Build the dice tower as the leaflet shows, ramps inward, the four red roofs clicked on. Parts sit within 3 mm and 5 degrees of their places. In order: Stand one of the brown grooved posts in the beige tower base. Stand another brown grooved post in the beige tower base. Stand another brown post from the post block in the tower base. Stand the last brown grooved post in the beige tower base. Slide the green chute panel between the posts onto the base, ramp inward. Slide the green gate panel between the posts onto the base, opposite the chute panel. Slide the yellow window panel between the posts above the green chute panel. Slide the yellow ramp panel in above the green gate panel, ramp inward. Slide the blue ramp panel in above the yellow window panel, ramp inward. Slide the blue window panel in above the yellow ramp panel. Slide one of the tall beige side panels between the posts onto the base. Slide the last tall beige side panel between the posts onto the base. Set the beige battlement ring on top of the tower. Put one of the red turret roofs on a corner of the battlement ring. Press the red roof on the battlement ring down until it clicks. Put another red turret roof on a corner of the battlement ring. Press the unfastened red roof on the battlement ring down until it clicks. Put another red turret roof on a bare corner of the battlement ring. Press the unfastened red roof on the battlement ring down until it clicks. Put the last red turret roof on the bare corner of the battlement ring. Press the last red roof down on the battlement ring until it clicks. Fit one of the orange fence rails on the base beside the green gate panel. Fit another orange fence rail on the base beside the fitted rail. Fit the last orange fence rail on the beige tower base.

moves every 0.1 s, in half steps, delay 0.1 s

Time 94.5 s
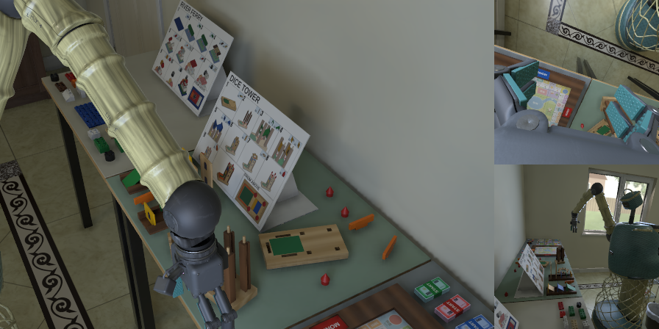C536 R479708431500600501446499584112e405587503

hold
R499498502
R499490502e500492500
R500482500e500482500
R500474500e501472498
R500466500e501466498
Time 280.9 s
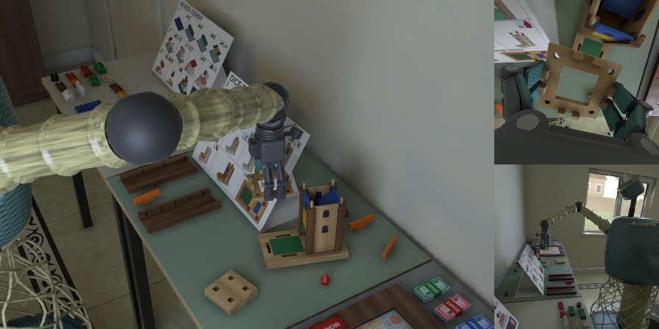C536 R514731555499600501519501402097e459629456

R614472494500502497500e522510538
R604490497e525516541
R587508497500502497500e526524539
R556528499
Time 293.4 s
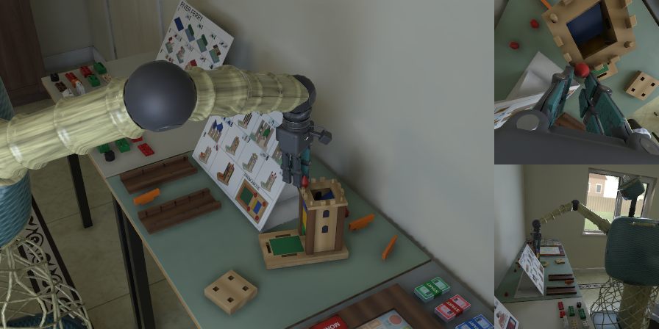C536 R527733565502600501442502418021e464626474

R500516497
hold
R502500501500500500500
hold
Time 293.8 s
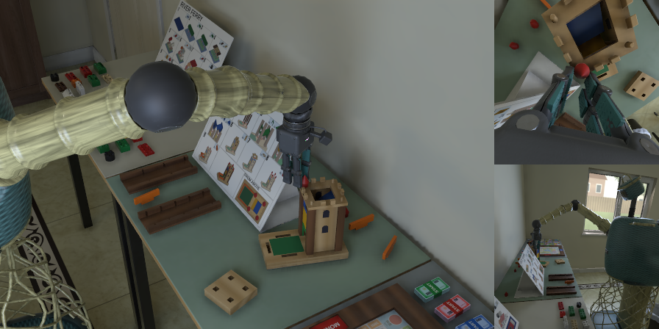C536 R527733565502600501442502418021e465626474

hold
hold
hold
R499502502500500500510
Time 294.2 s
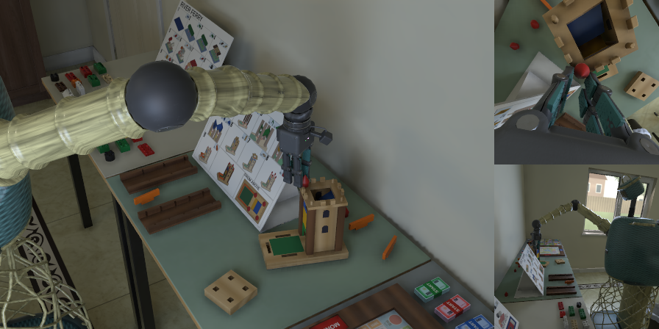C536 R527733565502600501442502418021e464626474

hold
hold
R500498500
hold
R498488499500500503500
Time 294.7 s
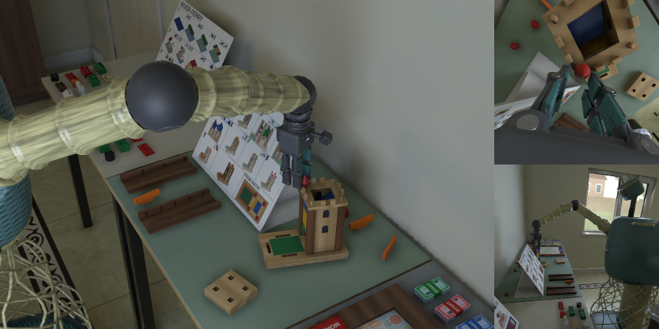C536 R528733565502600501443502418031e465626474

R497472498
R509468492
R527474480
R527486480
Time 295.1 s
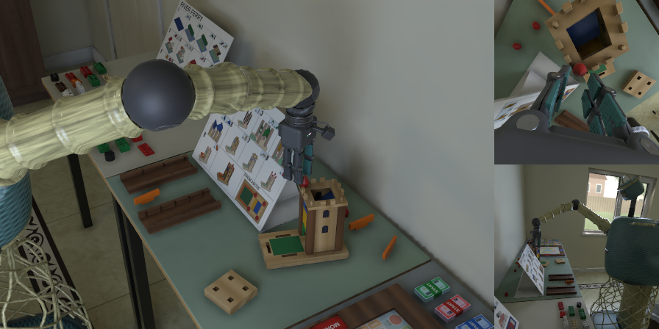C536 R529728563501600501443501418031e463624473

R514496491
hold
R499498502
hold
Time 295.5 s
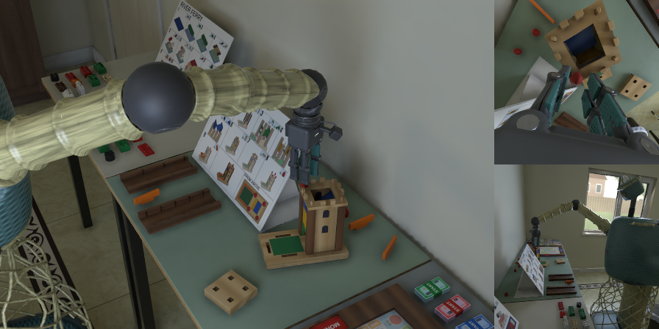C536 R532727561500600501443501418031e463625472

hold
R500500500500500500469
hold
hold
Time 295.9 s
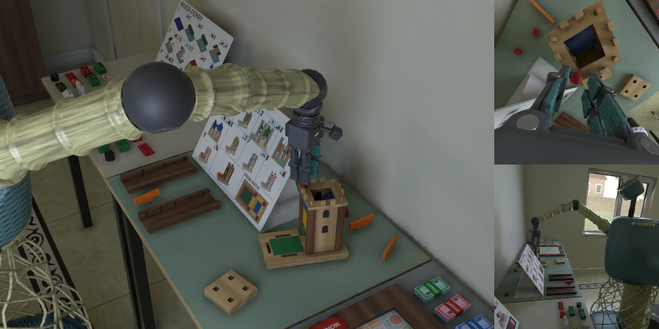C536 R532727561500600501443501418026e463625472

hold
hold
hold
R499502502
R499512502
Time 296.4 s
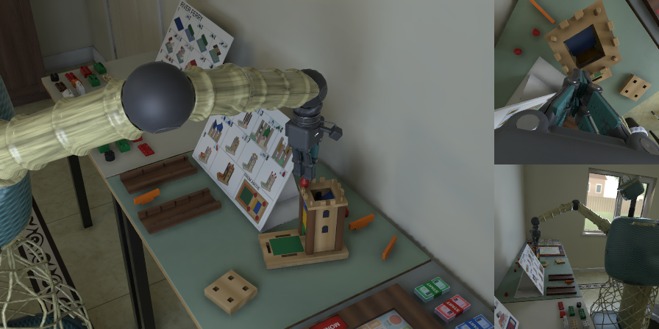C536 R532727561500600501443501418000e463625472

R499522502
R500526500e509514502
R498534499e509518502
R501534498e508514503
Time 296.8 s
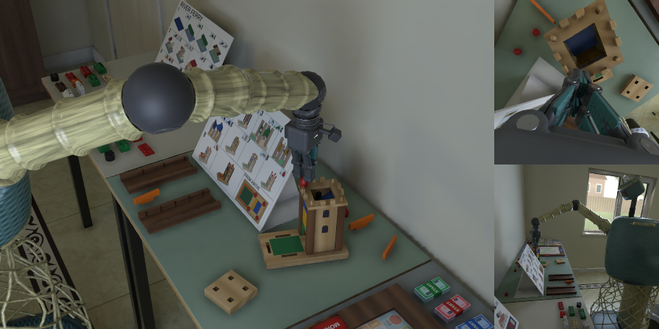C536 R532729561501600501443502418000e464626472

R501528498e505510504
R501508498e500502500
R500490497e497496498
R498486499e498496499
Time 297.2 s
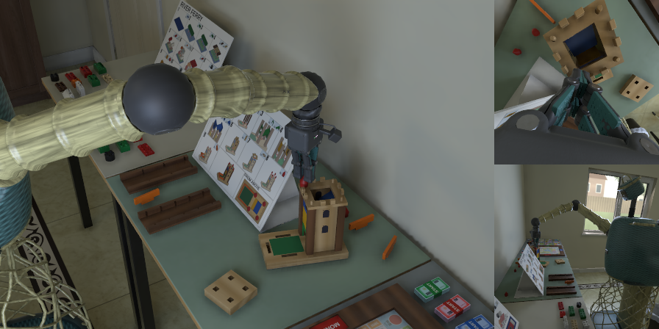C536 R532729561501600501442501418000e464626472

hold
hold
hold
R506478505500502500534
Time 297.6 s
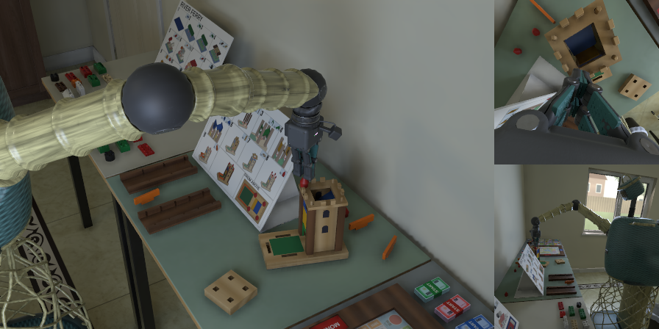C536 R532727561500600501443501418000e464625472

R514460515500506500500
R536470542498516499500
R560498567498528499500e529514586
R577528581500540500500e538532607
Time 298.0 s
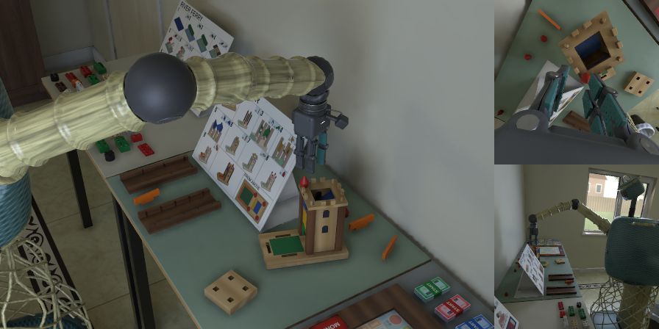C536 R538721567501600501435501424034e464623477

R583550583500548500500e541550620
R579566578500552500500
R569580571501554498500
R553600556500548497500
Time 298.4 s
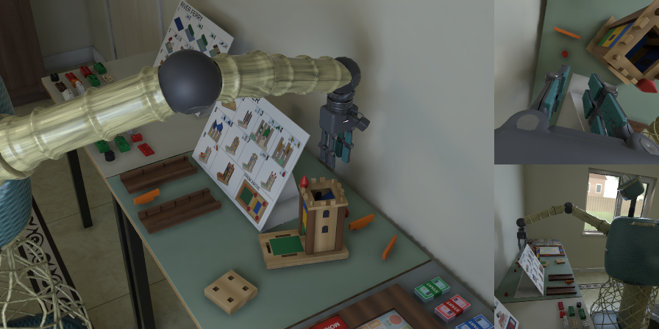C536 R555733584499600501412499452034e473634503

R537614537500540497500
R520622517500524497500e519578539
R508620503
R500600497
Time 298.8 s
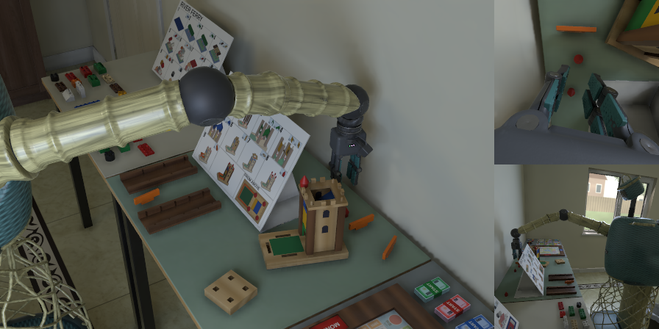C536 R562758591499600500403499475034e478651519

R497570500
R498534499
R498510499501500498500
hold
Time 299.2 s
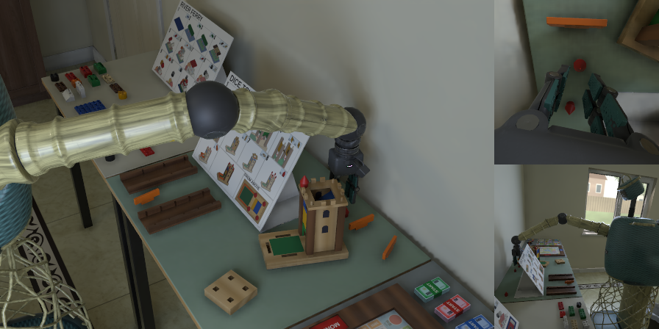C536 R562771592500600500403500475034e480660522

hold
R500518500
R500534500
R500538500
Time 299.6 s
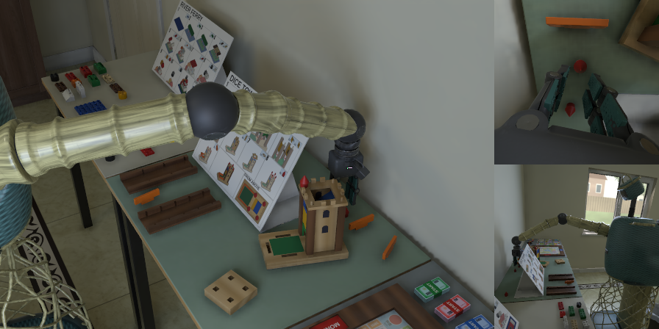C536 R562773591500600501403500475034e480661522

R500528500
R499516502
hold
hold
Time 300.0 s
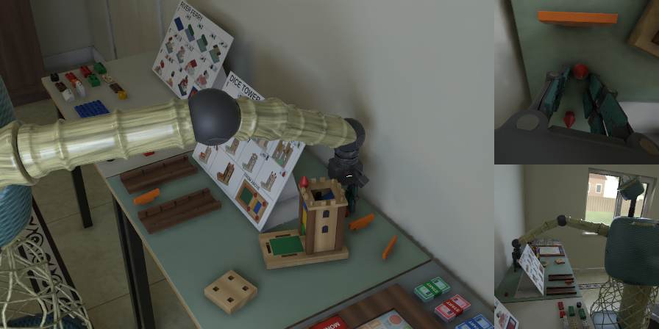C536 R563778591500600501403500475034e480665523

hold
R500498500500500500466
hold
hold
hold
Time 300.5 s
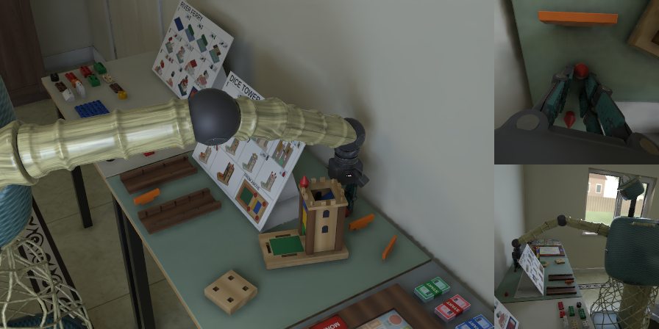C536 R563778591500600501403500475021e480665523

R500484500
R497454500
R497418500500502500500e494452481
R498392499500506500500e491440478
